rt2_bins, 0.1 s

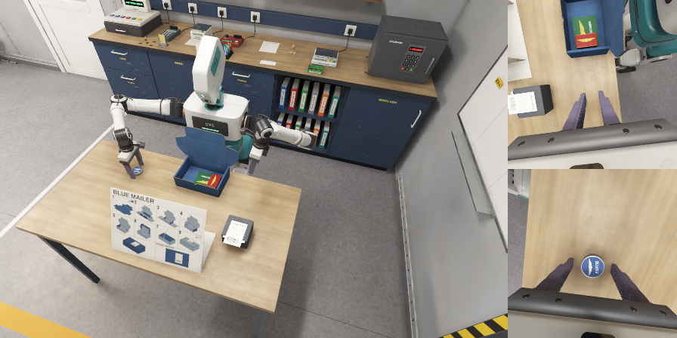R 397 -353 817, 0 0 -100, 99 10 0, 91. L 353 296 1002, 0 -18 -98, -100 0 0, 30. Base. Camera 1180 508 1952, -65 -16 -75, -27 96 3

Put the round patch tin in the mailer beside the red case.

0 128 128 128 128 128 128 154 128 128 128 128 128 128 196 128 128 128
